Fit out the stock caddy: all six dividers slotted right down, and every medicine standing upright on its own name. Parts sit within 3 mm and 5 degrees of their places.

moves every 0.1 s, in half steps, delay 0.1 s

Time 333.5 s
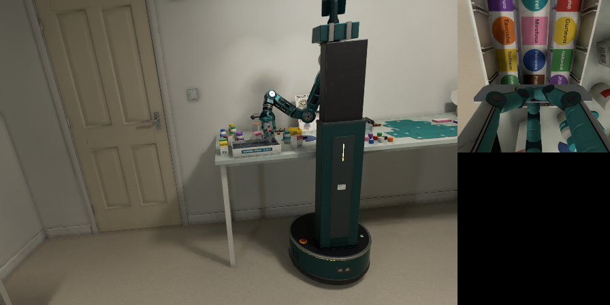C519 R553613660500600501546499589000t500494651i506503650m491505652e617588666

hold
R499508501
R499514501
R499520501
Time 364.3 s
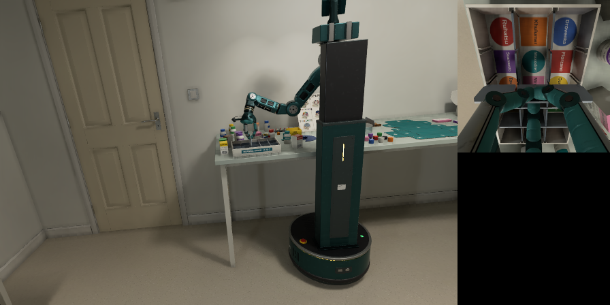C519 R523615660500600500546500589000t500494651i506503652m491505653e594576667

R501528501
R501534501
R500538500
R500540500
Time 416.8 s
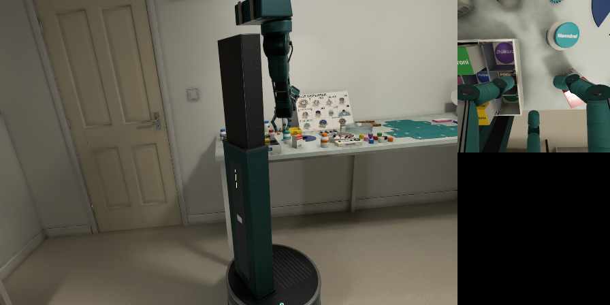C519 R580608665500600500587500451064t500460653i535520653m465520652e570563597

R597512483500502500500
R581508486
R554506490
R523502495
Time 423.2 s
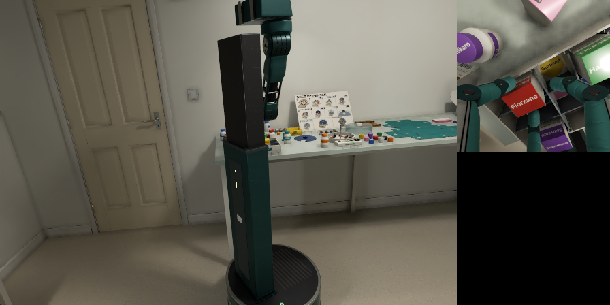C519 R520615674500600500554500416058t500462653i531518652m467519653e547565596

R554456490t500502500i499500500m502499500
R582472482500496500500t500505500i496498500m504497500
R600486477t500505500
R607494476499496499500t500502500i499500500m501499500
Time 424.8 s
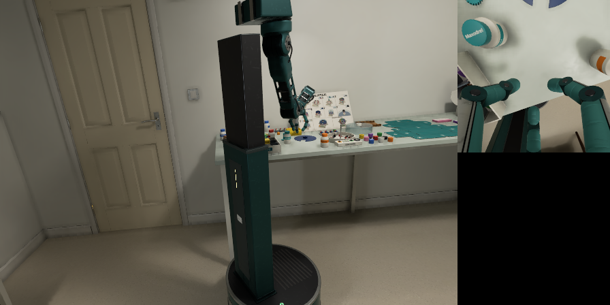C519 R603608658500600500563500422046t500469653i527516653m473516652e575564592

R608504477500496500500
R607504479501496499500
R605502477500496497500
R591500480
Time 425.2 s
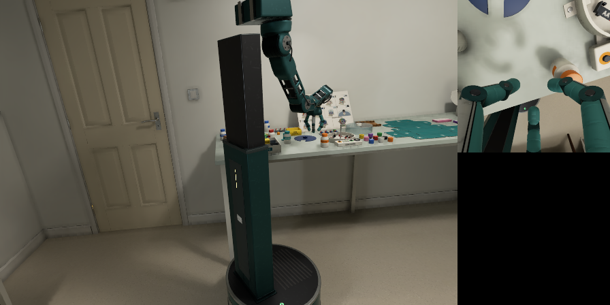C519 R627609654500600501565501424046t500469653i527516653m473516652e588558595

R571500485499498499500
R541502491500498500500
R516500496
hold
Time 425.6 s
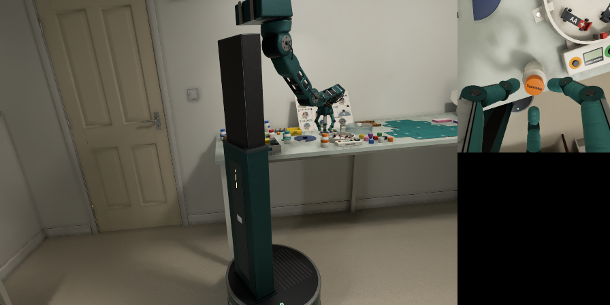C519 R640609651499600500567501426046t500469653i527516653m473516652e599551598

hold
R499510501
R500522500
R500526500
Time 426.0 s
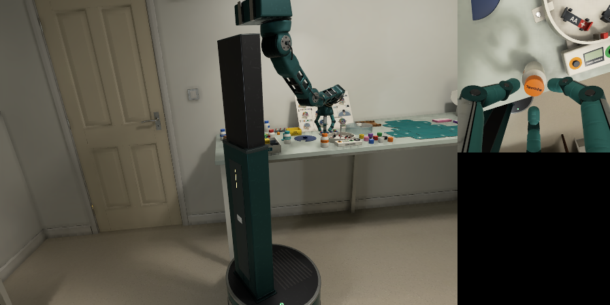C519 R640611651500600500567500425046t500469653i527516653m473516652e600551598

R500526500t500504500i497498500m502499501
R500518500t500506500i495497500m503498501
R500510500t500506499m504498500
Rt500506500i495497500m505497500
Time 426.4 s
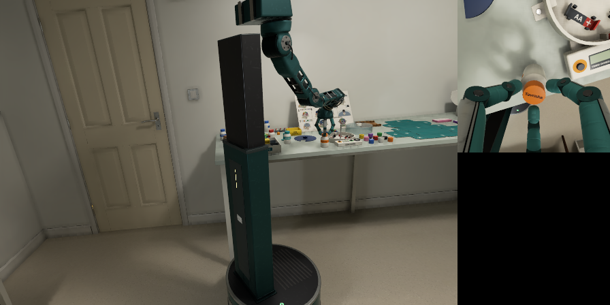C519 R640615651500600500567500425039t500473653i524514653m475515653e600550598

Rt500506500i495497500m505497500
Rt500505500i495497500m505497500
Rt500501500i499499500m502499500
Rt500506498i493496497m507496497
Rt500511495i487492493m513493493
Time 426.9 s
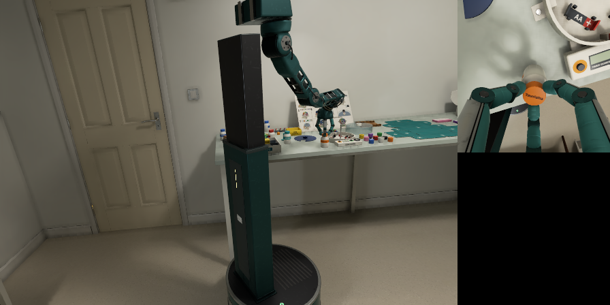C519 R640616651500600500567500425031t500478653i520512653m479512653e600550598

R499496499t500515493i482490490m517490491
R494476500
R484452501500498500500t500513494
R458436499500496500500
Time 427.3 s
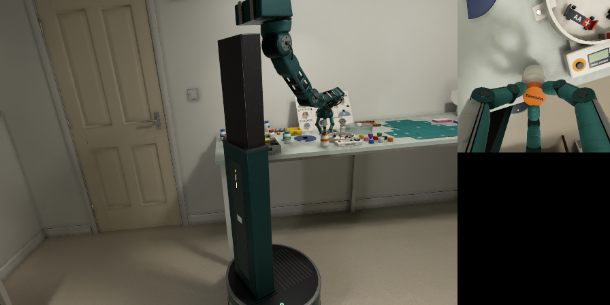C519 R639612651500600500567500425028t500480652i519511652m480512652e599551598

R431430497500496500500
R410440495500496500500
R398454495499494501500
R394466496
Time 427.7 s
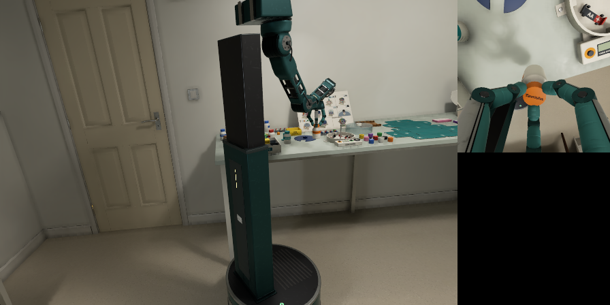C519 R624599650501600501569500428028t500480652i519511652m480512652e590558595

R393472497499496501500
R391480496499494501500
R391482496500494500500
R390484494500492500500
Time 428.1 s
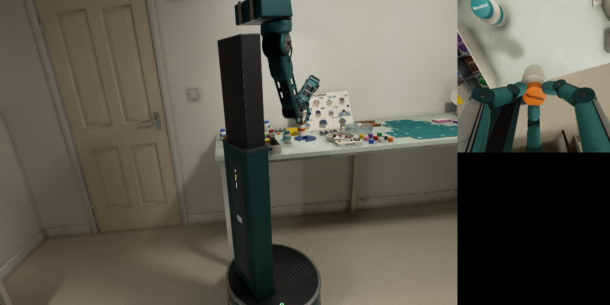C519 R600593649501600500572499431028t500480652i519511652m480512652e578564591

R391484496500490503500
R391484496500490503500
R391486496499490501500
R391488496499488501500
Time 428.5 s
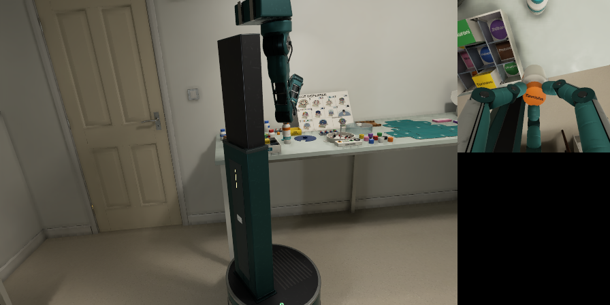C519 R576590648501600500577499436027t500480652i519511652m480512652e567567587

R391488496501486501500
R391490496501484501500
R390496494500484503500
R393502494499486501500
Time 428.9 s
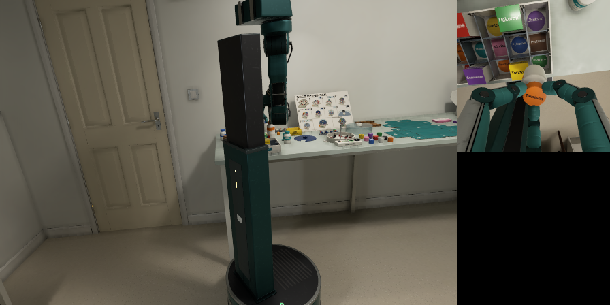C519 R553588646501600500583499444027t500480652i519511652m480512652e559569584

R397510496500486500500
R424522498501488501500
R452530499500492503500
R479520498500496503500
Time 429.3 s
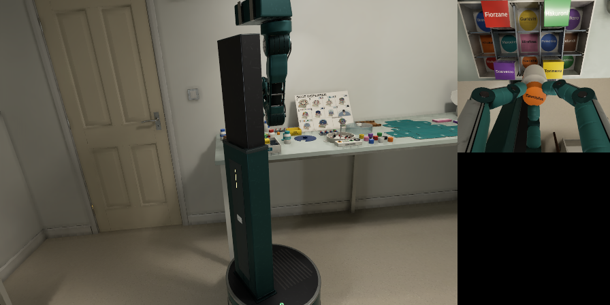C519 R533591645501600500588499452027t500480652i519511652m480512652e554569582

R496506498
hold
hold
R499516501
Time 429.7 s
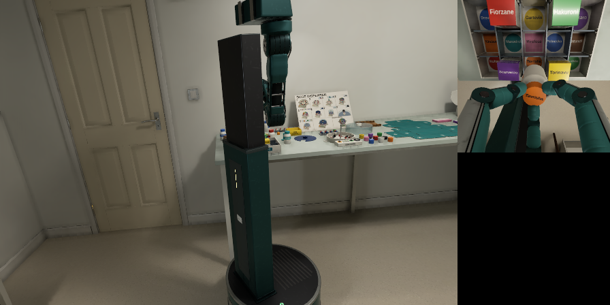C519 R532593645500600500588500453027t500480652i519511652m480512652e553570581

R499534501
R499542501500498500500
R501542501
R501542501
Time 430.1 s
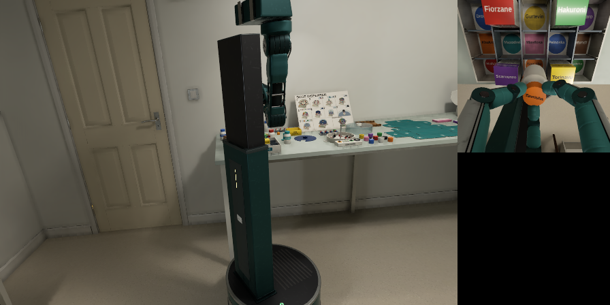C519 R531600645500600500589500454027t500480652i519511652m480512652e554570578

R500544500
R500546500
R500544500
R500536500
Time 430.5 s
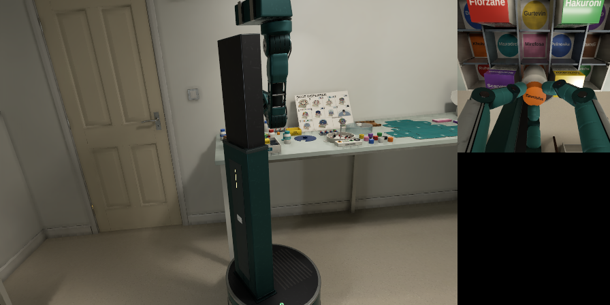C519 R532610645500600500589500454027t500480652i519511652m480512652e554571575

R499524499t500510496i487493494m512493495
R499512499t500503498i496497498m504498498
R500504500t500499500i501500500m499500500
Rt500499500
